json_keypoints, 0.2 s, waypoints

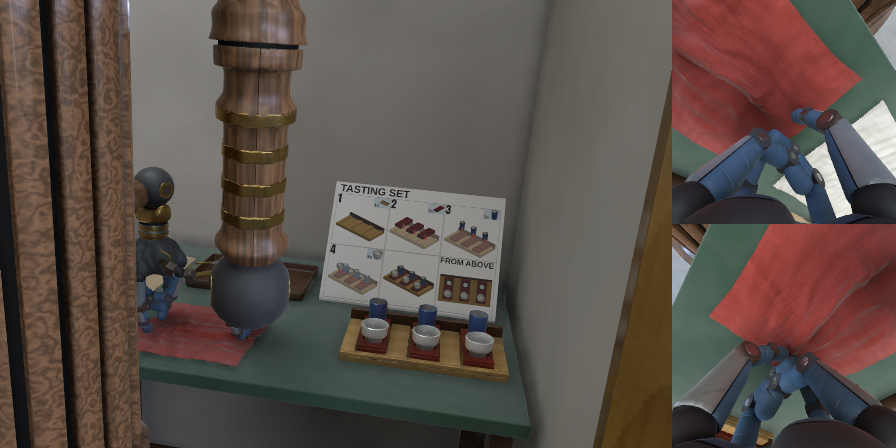R 481 -21 18, 1 0 -100, 99 12 1, 3, tips 0 -5 174, -26 0 111, 0 18 179, 14 0 140. L 454 172 22, -2 -1 -100, -99 -12 3, 39, tips 0 28 184, -26 0 112, 0 -30 180, 16 0 144. Base. Camera -587 -576 617, 91 31 -28, 34 -94 6
{"right": {"points": [479.8, -20.6, 138.2, 469.7, -22.0, 18.1, 492.1, -19.2, 18.3], "thumb": [0.0, -4.7, 174.0], "index": [-26.5, 0.0, 110.8], "middle": [-0.1, 17.5, 178.9], "ring": [13.9, 0.0, 140.4]}, "left": {"points": [456.6, 173.4, 142.2, 424.4, 168.9, 23.0, 482.9, 176.1, 21.5], "thumb": [0.0, 28.3, 183.6], "index": [-25.8, 0.0, 111.8], "middle": [-0.1, -30.3, 179.9], "ring": [16.1, 0.0, 144.2]}, "base": [0.0, 0.0, 0.000]}

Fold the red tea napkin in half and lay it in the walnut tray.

{"right": {"points": [479.2, -21.0, 133.4, 468.5, -22.7, 13.5, 488.9, -20.1, 13.4], "thumb": [0.0, -4.4, 173.9], "index": [-25.7, 0.0, 113.5], "middle": [-0.1, 14.3, 178.9], "ring": [18.5, 0.0, 133.2]}, "left": {"points": [456.9, 174.0, 134.4, 434.8, 170.7, 14.6, 477.8, 176.1, 14.3], "thumb": [0.0, 14.3, 178.6], "index": [-25.5, 0.0, 113.6], "middle": [-0.1, -26.3, 180.9], "ring": [21.2, 0.0, 137.9]}, "base": [0.1, 0.0, 0.000]}
